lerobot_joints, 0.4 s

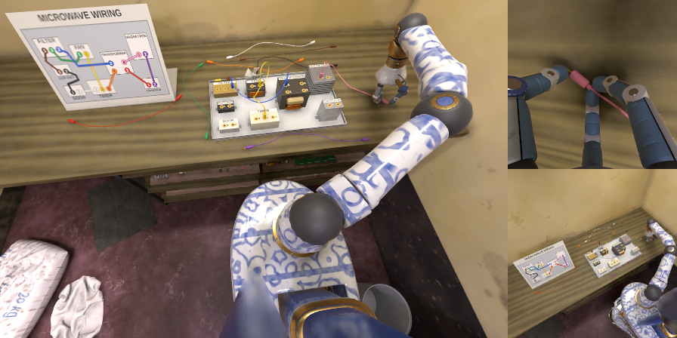R joints -114 -69 -109 60 -75 90 -67, 501 -420 868, -13 -20 -97, 54 81 -24, 22, tips 0 -40 145, 7 4 147, -8 4 147. Torso joints 455. Base. Head -7 66. Camera -1 144 1456, 41 -5 -91, -12 -99 0
{"j1.pos": -113.9, "j2.pos": -69.0, "j3.pos": -109.4, "j4.pos": 60.4, "j5.pos": -75.1, "j6.pos": 89.9, "j7.pos": -66.6, "grip.pos": 16, "thumb_x.pos": 0.0, "thumb_y.pos": -40.0, "thumb_z.pos": 145.3, "index_x.pos": 7.2, "index_y.pos": 4.5, "index_z.pos": 146.7, "middle_x.pos": -7.6, "middle_y.pos": 4.4, "middle_z.pos": 147.1, "t1.pos": 455.3, "forward.pos": 0.0, "left.pos": 0.0, "turn_left.pos": 0.0, "pan.pos": -6.9, "tilt.pos": 65.9}

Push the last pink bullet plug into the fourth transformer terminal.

{"j1.pos": -125.9, "j2.pos": -67.6, "j3.pos": -121.8, "j4.pos": 62.5, "j5.pos": -87.6, "j6.pos": 96.4, "j7.pos": -56.6, "grip.pos": 15, "thumb_x.pos": 0.0, "thumb_y.pos": -39.4, "thumb_z.pos": 146.4, "index_x.pos": 6.5, "index_y.pos": 4.3, "index_z.pos": 146.4, "middle_x.pos": -6.8, "middle_y.pos": 4.1, "middle_z.pos": 146.8, "t1.pos": 455.3, "forward.pos": -0.1, "left.pos": -0.2, "turn_left.pos": 0.0, "pan.pos": -6.9, "tilt.pos": 65.8}
